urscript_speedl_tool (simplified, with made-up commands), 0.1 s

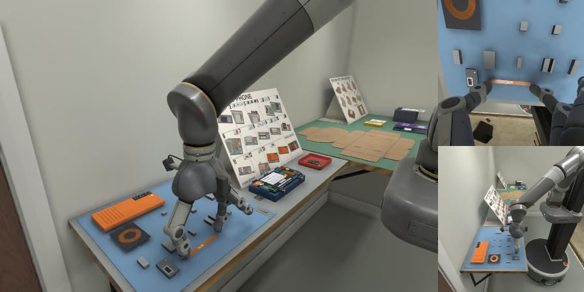R -38 347 434, 0 100 0, 66 0 75, 76, tips 0 -51 176, 30 125 156, 0 48 178, -30 124 158. Base. Camera 1183, 0 33 94, 100 1 0

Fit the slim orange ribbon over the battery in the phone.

speedl(in_tool([0.002, 0.002, 0.020, -0.01, -0.01, -0.09]), a=5)
rq_move(127)
set_thumb([0.000, 0.000, 0.000])
set_index([0.000, 0.000, 0.000])
set_middle([0.000, 0.000, 0.000])
set_ring([0.000, 0.000, 0.000])
set_base([0.000, 0.000, 0.00])
